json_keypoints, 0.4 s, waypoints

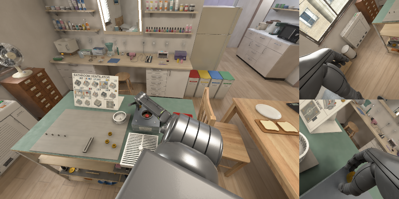R 465 -589 107, 0 0 -100, 68 -73 0, 32, tips 13 17 105, 20 60 105, 5 63 106, -8 33 55, -18 33 50. L 384 415 420, 0 0 -100, -100 0 0, 81, tips 13 10 103, 18 -89 104, 3 -90 105, -11 -90 102, -24 -88 86. Base. Head -62 42. Camera 92 -74 758, 34 -66 -67, -89 -46 0
{"right": {"points": [465.6, -588.9, 227.2, 447.6, -570.0, 107.2, 483.3, -608.0, 107.2], "thumb": [12.5, 17.0, 104.5], "index": [19.6, 60.1, 105.0], "middle": [5.3, 63.3, 105.7], "ring": [-8.1, 33.4, 55.2], "little": [-17.7, 33.2, 49.7]}, "left": {"points": [384.5, 415.0, 540.3, 334.0, 415.0, 420.4, 434.6, 414.8, 420.2], "thumb": [12.6, 10.4, 103.3], "index": [17.7, -89.0, 104.2], "middle": [3.3, -89.5, 105.2], "ring": [-10.6, -90.1, 102.1], "little": [-23.7, -87.9, 85.7]}, "base": [0.0, 0.0, 0.000], "head": [-1.089, 0.732]}

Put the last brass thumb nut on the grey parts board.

{"right": {"points": [458.2, -606.3, 228.0, 440.2, -587.3, 108.0, 476.0, -625.4, 108.0], "thumb": [12.8, 17.3, 104.5], "index": [19.0, 61.4, 105.1], "middle": [5.3, 61.3, 104.7], "ring": [-8.2, 33.4, 55.5], "little": [-17.6, 33.2, 50.0]}, "left": {"points": [383.7, 414.3, 540.8, 333.3, 414.4, 420.9, 433.9, 414.2, 420.8]}, "base": [-0.1, 0.2, 0.000], "head": [-1.087, 0.732]}
